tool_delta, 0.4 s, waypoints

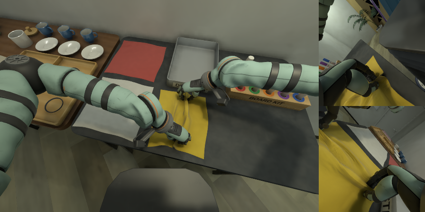R 111 455 285, -2 100 4, -97 -3 26, 13, tips 12 27 104, 18 51 105, 4 53 105. L 63 457 111, 5 100 2, -97 5 26, 3, tips 14 -34 102, 18 -48 103, 4 -51 104. Base. Head 0 49. Camera 468, 0 88 48, 100 0 0

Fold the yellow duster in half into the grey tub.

R500500503500500500499t501501500i500500500 L500500501500500500502t500502502i500501501m500502501 B500500500 E500500
